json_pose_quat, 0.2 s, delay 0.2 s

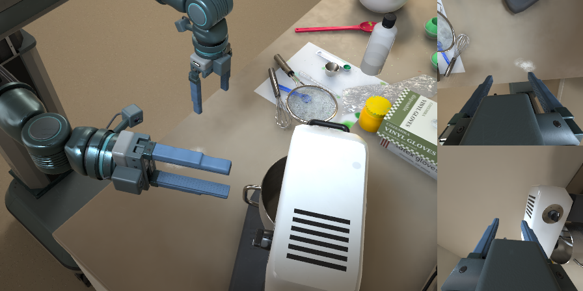R 861 -91 428, 89 45 -2, -2 -1 -100, 50. L 614 170 195, 0 0 -100, 0 -100 0, 80. Camera 1053 -320 913, -38 45 -81, 76 65 0
{"right": {"position": [0.861, -0.091, 0.428], "rotation": [0.598, -0.608, 0.374, -0.365], "gripper": 0.050}, "left": {"position": [0.614, 0.170, 0.195], "rotation": [0.000, 1.000, -0.001, 0.000], "gripper": 0.080}}

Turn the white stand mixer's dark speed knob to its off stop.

{"right": {"position": [0.861, -0.091, 0.383], "rotation": [0.602, -0.604, 0.371, -0.368]}, "left": {"position": [0.614, 0.171, 0.147]}}
